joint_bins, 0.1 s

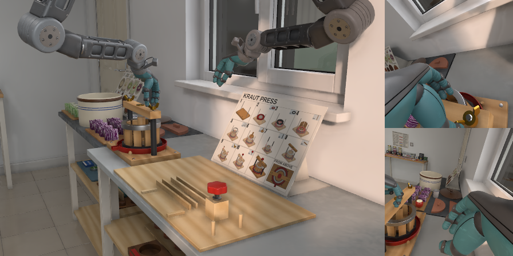R joints 0 41 -39 113 41 -32 17, 399 -67 312, -3 45 -89, 87 45 20, 20, tips 15 29 124, 23 64 125, 6 64 126, -10 40 66. L joints -19 27 -22 114 -1 -51 28, 378 195 232, 0 1 -100, -99 13 0, 55, tips 17 -10 124, 24 -79 126, 7 -79 125, -10 -40 66. Torso joints 762. Base. Camera -1045 -233 466, 96 18 -22, 18 -98 0

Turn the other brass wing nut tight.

128 128 128 128 128 128 128 53 128 128 128 128 128 128 128 128 128 128 128 128 135 126 124 124 131 127 124 139 128 128 128 128 128 128 128 128 128 128 128 128 128 128 128 128
